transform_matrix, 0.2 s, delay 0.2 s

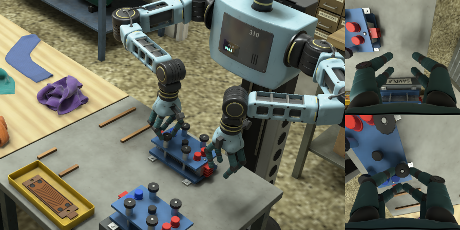R 426 -37 112, 0 0 -100, 95 -30 0, 23, tips 19 -19 131, 19 20 131, -19 7 127, -19 -7 127. L 447 211 144, 0 0 -100, 4 100 0, 38, tips 19 27 131, 19 -27 131, -19 -27 131, -19 27 131. Base. Camera 1441 819 1125, -63 -52 -58, -68 73 9
right matrix: 0.298 0.955 0.001 0.426 0.955 -0.298 -0.005 -0.037 -0.004 0.002 -1.000 0.112; gripper: 0.023; thumb: 0.019 -0.019 0.131; index: 0.019 0.020 0.131; middle: -0.019 0.007 0.127; ring: -0.019 -0.007 0.127
left matrix: -0.999 0.039 -0.004 0.447 0.039 0.999 -0.002 0.211 0.004 -0.002 -1.000 0.144; gripper: 0.038; thumb: 0.019 0.027 0.131; index: 0.019 -0.027 0.131; middle: -0.019 -0.027 0.131; ring: -0.019 0.027 0.131
base: 0.000 0.000 0.000

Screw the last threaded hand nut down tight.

right matrix: 0.985 0.175 -0.005 0.414 0.175 -0.985 -0.005 -0.022 -0.006 0.004 -1.000 0.112; gripper: 0.008; thumb: 0.019 -0.010 0.127; index: 0.019 0.005 0.126; middle: -0.019 0.005 0.126; ring: -0.019 -0.005 0.126
left matrix: -0.999 0.039 -0.004 0.447 0.039 0.999 -0.002 0.211 0.004 -0.003 -1.000 0.143; middle: -0.019 -0.027 0.132; ring: -0.019 0.027 0.132
